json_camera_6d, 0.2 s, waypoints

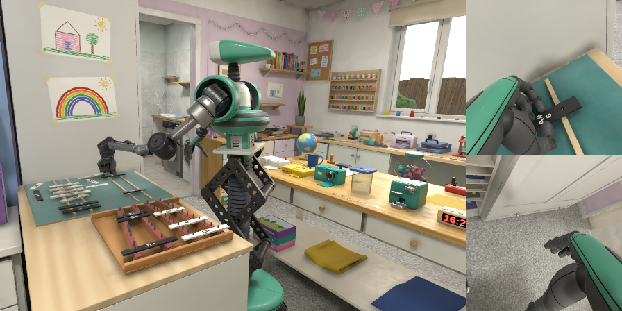R -216 7 1810, 24 94 25, -93 15 33, 96, tips 15 -12 123, 21 106 124, 4 106 125, -13 107 122, -28 104 102. L -617 107 1516, 13 94 33, 62 18 -76, 7, tips 18 -30 107, 18 -62 108, 7 -43 68, -10 -40 61, -21 -40 55. Base. Camera 442, 3 -98 -20
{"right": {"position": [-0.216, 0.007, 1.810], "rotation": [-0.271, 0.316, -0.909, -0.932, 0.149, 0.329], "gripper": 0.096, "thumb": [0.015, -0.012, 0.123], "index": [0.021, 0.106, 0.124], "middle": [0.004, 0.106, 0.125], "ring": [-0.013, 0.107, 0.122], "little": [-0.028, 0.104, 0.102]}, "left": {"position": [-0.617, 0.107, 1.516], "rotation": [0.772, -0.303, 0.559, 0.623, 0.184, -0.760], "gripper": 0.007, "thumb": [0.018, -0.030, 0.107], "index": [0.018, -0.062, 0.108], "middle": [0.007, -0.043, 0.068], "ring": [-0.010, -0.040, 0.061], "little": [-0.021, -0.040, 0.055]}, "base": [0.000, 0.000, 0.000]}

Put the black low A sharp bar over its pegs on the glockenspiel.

{"right": {"position": [-0.216, 0.007, 1.810], "rotation": [-0.271, 0.316, -0.909, -0.932, 0.149, 0.329], "gripper": 0.096, "thumb": [0.015, -0.012, 0.123], "index": [0.021, 0.106, 0.124], "middle": [0.004, 0.106, 0.125], "ring": [-0.013, 0.107, 0.122], "little": [-0.028, 0.104, 0.102]}, "left": {"position": [-0.616, 0.097, 1.514], "rotation": [0.772, -0.303, 0.559, 0.623, 0.184, -0.760], "gripper": 0.000, "thumb": [0.018, -0.037, 0.103], "index": [0.019, -0.053, 0.104], "middle": [0.007, -0.043, 0.065], "ring": [-0.010, -0.041, 0.060], "little": [-0.021, -0.040, 0.054]}, "base": [0.000, 0.000, 0.000]}
